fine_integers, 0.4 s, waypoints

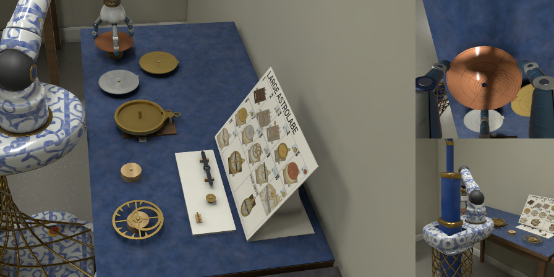R 349 494 70, 0 0 -100, 88 -48 0, 133, tips 0 -75 148, 64 36 147, -65 37 147. Base. Camera 265 -1357 1266, 18 72 -67, 98 -19 6
34891,49369,7009,26989,15994,35,13261,0,-7474,14751,6387,3606,14710,-6492,3722,14668,0,0,0

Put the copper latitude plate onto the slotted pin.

35901,41580,9034,26062,17503,102,11739,0,-6437,14955,4721,2772,15000,-4790,2622,14969,0,-2,0
